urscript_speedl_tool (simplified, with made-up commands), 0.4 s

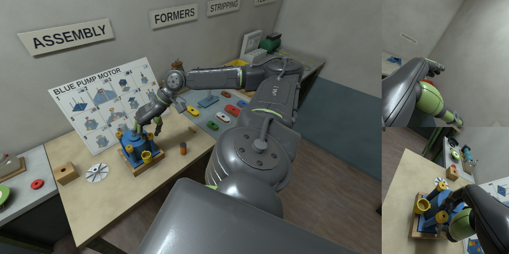R -149 457 412, -7 100 -3, -93 -7 -36, 25, tips 15 26 124, 24 66 126, 6 67 125, -10 41 63, -22 40 56. L -516 9 -209, -75 16 64, 66 29 69, 96, tips 15 12 123, 21 -106 124, 4 -106 125, -13 -107 122, -28 -104 102. Base. Head -65 45. Camera 1421, 0 71 70, 100 0 0

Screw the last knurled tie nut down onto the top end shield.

right: speedl(in_tool([-0.003, -0.002, 0.003, 0.01, 0.15, -1.95]), a=5)
right: rq_move(188)
right: set_thumb([0.000, 0.000, 0.000])
right: set_index([0.000, 0.003, 0.000])
right: set_middle([0.000, 0.000, 0.000])
right: set_ring([0.000, 0.000, 0.005])
right: set_little([0.002, 0.000, 0.005])
left: speedl(in_tool([0.001, 0.001, 0.002, 0.00, 0.00, 0.00]), a=5)
left: rq_move(0)
left: set_thumb([0.000, 0.000, 0.000])
left: set_index([0.000, 0.000, 0.000])
left: set_middle([0.000, 0.000, 0.000])
left: set_ring([0.000, 0.000, 0.000])
left: set_little([0.000, 0.000, 0.000])
set_base([0.000, 0.000, 0.000])
set_head([0.00, 0.00])
